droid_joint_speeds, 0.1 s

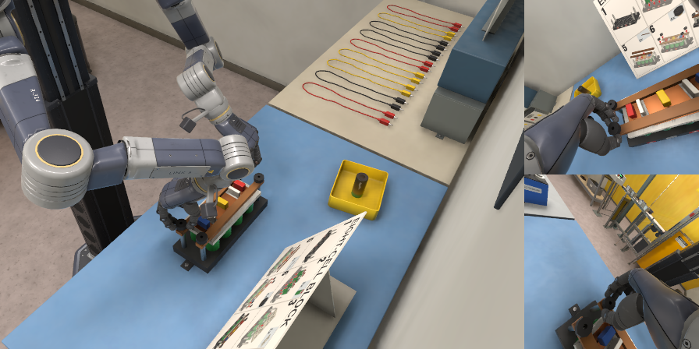R joints 16 75 -105 69 98 -103 -151, 402 -122 115, 0 0 -100, -89 -45 0, 21, tips 15 28 125, 24 63 126, 6 64 126, -10 41 66, -21 39 60. L joints 58 21 -103 114 -12 -90 59, 404 98 115, 0 0 -100, -98 -21 0, 20, tips 15 -28 125, 24 -63 126, 6 -64 126, -10 -40 66, -22 -39 60. Torso joints 721. Base. Camera 830 -519 889, -34 59 -73, 83 55 5

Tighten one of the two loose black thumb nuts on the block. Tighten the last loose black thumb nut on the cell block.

[-0.01, 0.00, 0.00, -0.01, 0.00, 0.00, 0.00, 0.82, 0.000, 0.030, -0.009, 0.002, 0.031, -0.007, 0.000, 0.031, -0.008, 0.000, 0.000, 0.000, 0.000, 0.000, 0.000, 0.14, 0.08, -0.14, 0.02, 0.09, 0.08, -0.03, 0.95, 0.000, 0.034, 0.000, 0.003, 0.028, -0.006, 0.000, -0.030, 0.002, 0.000, 0.000, 0.000, 0.000, 0.000, 0.000, 0.000, 0.000, 0.000, 0.00]
